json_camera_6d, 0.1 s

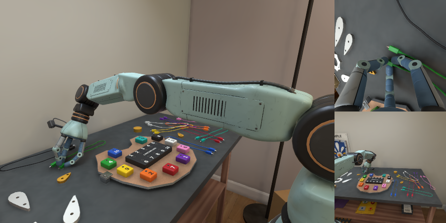R -366 179 683, -27 94 -21, 37 30 88, 10, tips 0 -14 146, 12 4 146, -12 5 145. Base. Camera 1143, 3 -96 -27
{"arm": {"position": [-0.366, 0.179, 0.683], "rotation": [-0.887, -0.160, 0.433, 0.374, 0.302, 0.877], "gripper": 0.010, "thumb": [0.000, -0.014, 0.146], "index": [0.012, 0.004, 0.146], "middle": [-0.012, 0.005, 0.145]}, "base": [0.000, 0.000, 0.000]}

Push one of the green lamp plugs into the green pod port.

{"arm": {"position": [-0.366, 0.173, 0.681], "rotation": [-0.887, -0.156, 0.435, 0.377, 0.299, 0.877], "gripper": 0.000, "thumb": [0.000, -0.009, 0.144], "index": [0.006, 0.003, 0.143], "middle": [-0.007, 0.004, 0.143]}, "base": [0.000, 0.000, 0.000]}
